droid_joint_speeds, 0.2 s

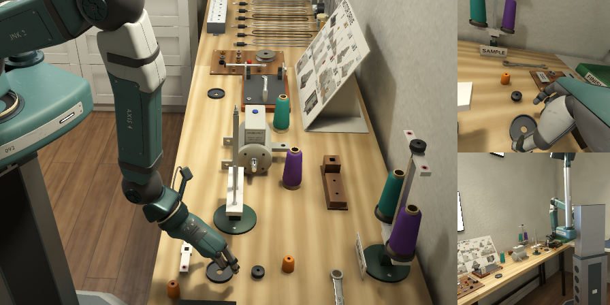R joints -17 58 126 -47 34, 491 163 49, 6 37 -93, 99 -17 0, 48, tips 15 3 125, 15 89 125, 6 43 74. Torso joints 762. Base. Camera 914 -401 848, -46 65 -60, 81 58 0

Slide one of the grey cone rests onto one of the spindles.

[0.00, 0.08, -0.04, -0.04, 0.00, 0.50, 0.000, 0.000, 0.000, 0.000, 0.000, 0.000, 0.000, 0.000, 0.000, 0.000, 0.000, 0.000, 0.00]
